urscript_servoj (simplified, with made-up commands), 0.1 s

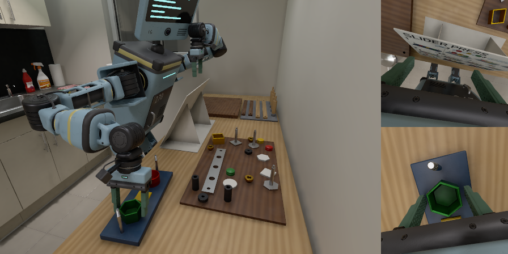R joints 123 109 -106 108 -108 83 -93, 285 -652 47, 1 -21 -98, -100 -8 0, 72. L joints 134 25 -67 123 123 -104 106, 289 76 312, 0 0 -100, 0 -100 0, 110. Torso joints 433. Base. Camera 583 -1018 478, -28 88 -39, 96 29 -3
right: servoj([2.1436, 1.9011, -1.8567, 1.8852, -1.8792, 1.4476, -1.6309])
right: rq_move(87)
left: servoj([2.3370, 0.4280, -1.1711, 2.1389, 2.1513, -1.8235, 1.8526])
left: rq_move(0)
set_torso([0.433])
set_base([0.000, 0.000, 0.0000])

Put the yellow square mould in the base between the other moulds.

right: servoj([2.1445, 1.9031, -1.8077, 1.9057, -1.8646, 1.4981, -1.6275])
